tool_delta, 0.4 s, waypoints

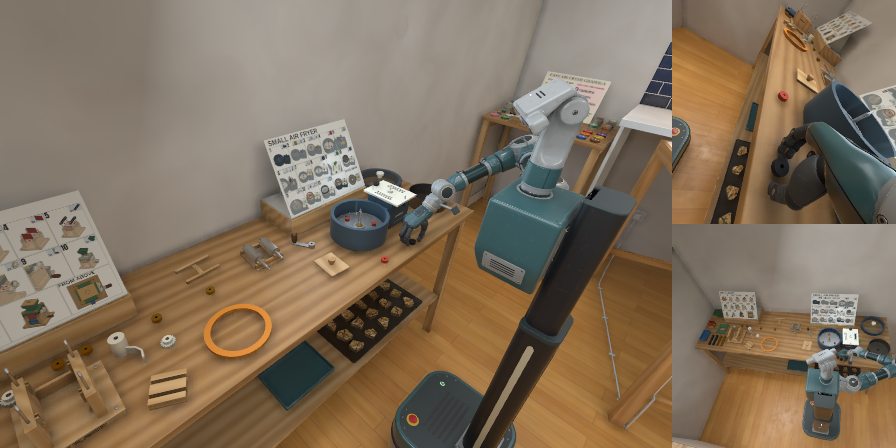R 335 798 1103, -1 100 1, -91 -1 -42, 43, tips 15 18 124, 24 76 125, 6 76 125, -10 40 66, -22 39 60. Base. Camera 815, 3 55 83, 100 -5 0

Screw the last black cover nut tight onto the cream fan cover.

R500500501500500500491t500506500i500495500m500496500l500500500 B500500500
